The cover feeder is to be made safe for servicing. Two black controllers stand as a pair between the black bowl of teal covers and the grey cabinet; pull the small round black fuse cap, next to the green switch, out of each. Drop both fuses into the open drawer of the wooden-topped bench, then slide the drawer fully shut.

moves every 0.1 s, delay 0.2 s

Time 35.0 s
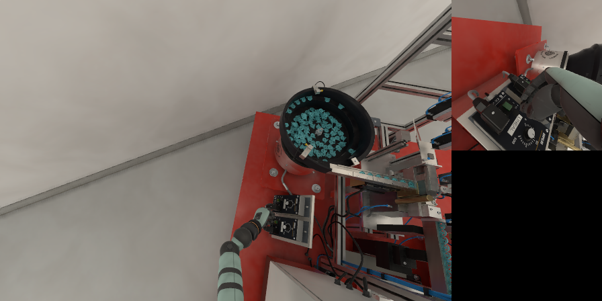C569 R555742254575564482509517598004t515538623i521558625m505557625r488542556l472540551e503648181 E496569

R474479539511496509500t502519492m500488493
R473478538511496509500t502518494i499490497m500489494
R473476536510496509500t502517494i499491497
R472474535510495509500m500490495
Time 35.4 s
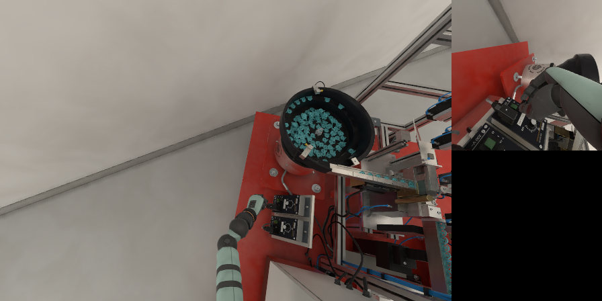C569 R545735272567574496503503600005t516537624i521558625m505556625r488543555l472541550e504648181 E496569

R471472533510495509500t501517494i499492497
R470471530509495509500t501516494
R469470528509494508500m500491495
R469468527509494508500t500516494
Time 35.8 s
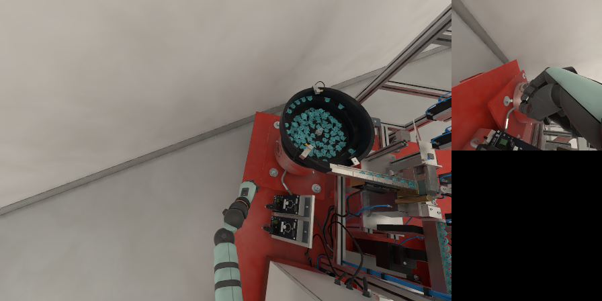C569 R532724288556582512497487599005t516537624i521558625m505556625r488543555l472541550e504648182 E496569

R468467524508494509500
R468466522508494509500
R468465519508494508500
R468464517508494508500
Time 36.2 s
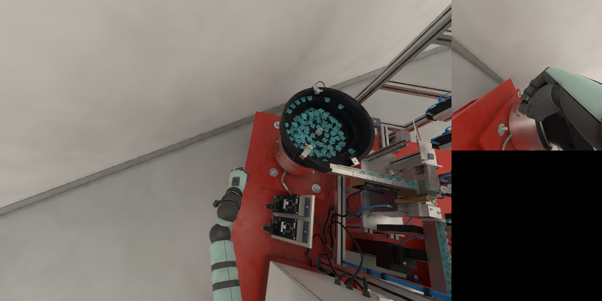C569 R518710300544586528491474596005t516537624i521558625m505556625r488543555l472541550e504648182 E496569

R467463515508493508500
R467462513507493508500t500515495i499493497
R468461510507493508500
R467460508507493508500
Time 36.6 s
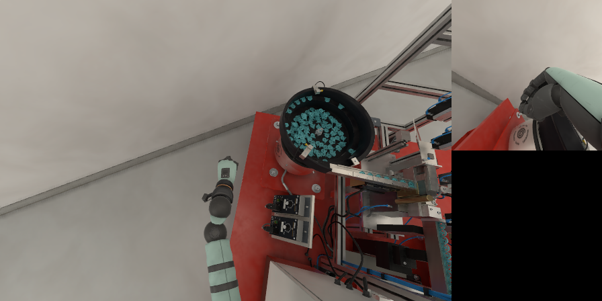C569 R503694309530586542486461591005t516537624i521558625m505556625r488543555l472541550e504648182 E496569

R468460505507493508500
R468460503507493508500
R469460501506492508500
R469459498506492507500
